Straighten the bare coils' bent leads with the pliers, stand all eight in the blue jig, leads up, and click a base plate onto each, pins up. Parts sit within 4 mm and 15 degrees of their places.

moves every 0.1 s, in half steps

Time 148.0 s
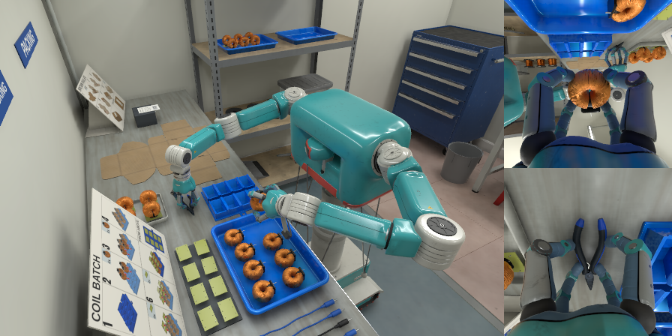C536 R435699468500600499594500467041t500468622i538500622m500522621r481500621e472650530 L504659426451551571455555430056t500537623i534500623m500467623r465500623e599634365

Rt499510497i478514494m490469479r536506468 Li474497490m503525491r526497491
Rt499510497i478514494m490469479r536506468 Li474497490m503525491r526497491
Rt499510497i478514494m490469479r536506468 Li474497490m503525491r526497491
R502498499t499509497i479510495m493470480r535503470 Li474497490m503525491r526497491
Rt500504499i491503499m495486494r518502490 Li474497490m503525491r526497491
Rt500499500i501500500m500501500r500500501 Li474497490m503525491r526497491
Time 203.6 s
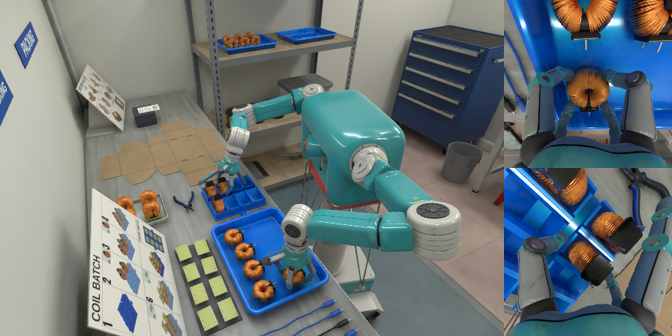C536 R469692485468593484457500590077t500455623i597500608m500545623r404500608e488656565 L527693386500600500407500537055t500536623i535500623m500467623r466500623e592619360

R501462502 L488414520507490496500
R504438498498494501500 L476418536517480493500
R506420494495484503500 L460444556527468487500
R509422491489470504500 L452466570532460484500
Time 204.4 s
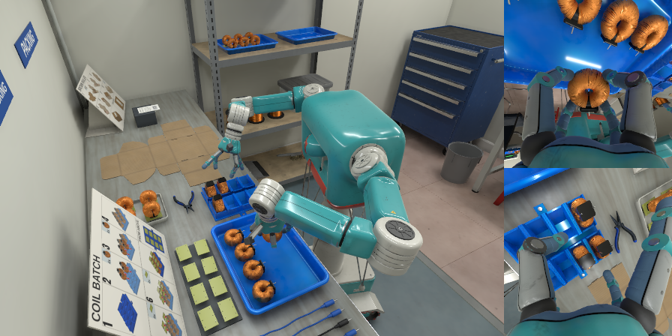C536 R471671482472588462429507570076t500455623i597500608m500545623r404500609e486647571 L513673408508593535401510496055t500536623i535500623m500467623r466500623e572632359

R514456483480450509500 L452474574532456484500i473499490r527499490
R514456483480450509500e502514515 L452472574532456484500i473499490r527499490e461518512
R514458483480450509500 L453474572533458486500i473499490r527499490
R513456482481450511500 L452474574533458486500i473498490r527498490
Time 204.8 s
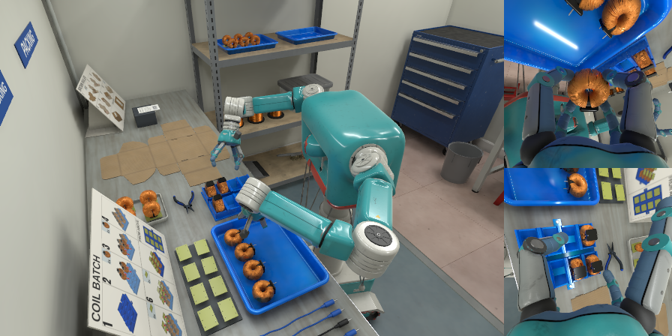C536 R475661477487578439406510533076t500455623i597500608m500545623r404500609e486649574 L500668427503579561410528468055t500536623i535500623m500467623r466500623e563637361

R513456482481450511500 L452474574535456485500i473498490r526498490
R513460479480450509500 L454474574532458484500i473498490r526498490
R514466476482452508500 L456476573532458484500i473498490r527498490
R513476474484458509500 L461476565530462488500i473498490m500525491r527498490
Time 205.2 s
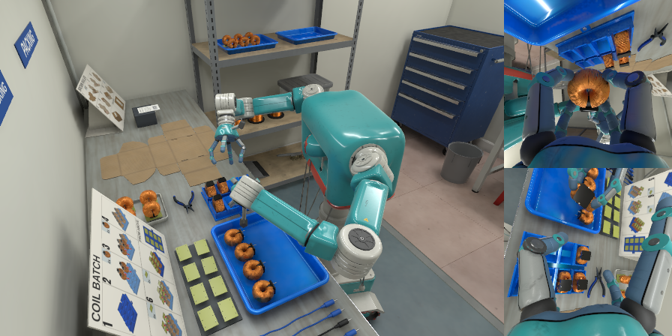C536 R477652472507568427400506496076t500455623i597500608m500545623r404500609e486651573 L489662443489562578427548451055t500536623i535500623m500467623r466500623e556641363

R515488473486464508500 L468480554526468490500i473498490r526498490
R512496477489472506500 L477484540518476492500i473498490r526498490
R509498484493482504500 L484488529512484493500i473498490r526498490
R507498492495490503500 L493490516508492498500i473498490r526498490
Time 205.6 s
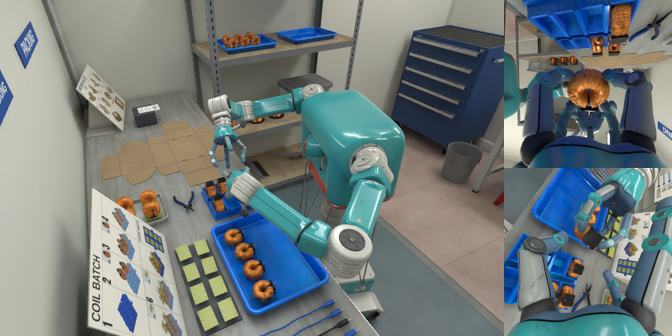C536 R480651467520563425403501475076t500455623i597500608m500545623r404500609e487653568 L483659453478551583441561447055t500536623i535500623m500467623r466500623e553643365

R505498497 Li473498490r526498490
Li473498490r526498490
L503496501i473498490r526498490
Li473498490r526498490
Li473498490r526498490
Lt500481494i473498490r526498490
Li473498490r526498490
Li473498490r526498490
Li473498490r526498490
Li473498490r526498490
Li473498490r526498490
Li473498490r526498490
R503498501 Li473498490r526498490
Li473498490r526498490
Li473498490r526498490
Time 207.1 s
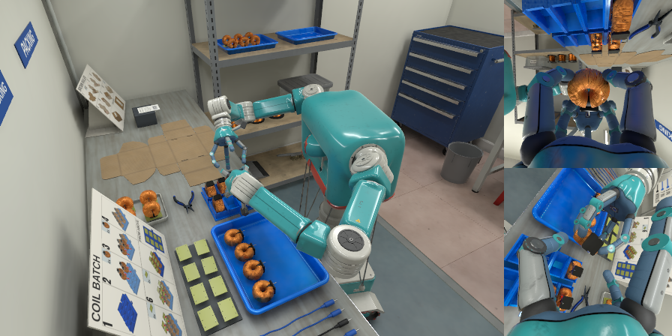C536 R480651467521562424404500473076t500455623i597500608m500545623r404500609e487653567 L483659454477550584441561447055t500536623i535500623m500467623r466500623e552643365

Li473497490r526497490
Li473497490r526497490
R503500496 Li473497490r526497490
R506512483 Li473497490r526497490
R509524467500498500500 Li473497490r526497490
R513530458 Li473497490r526497490
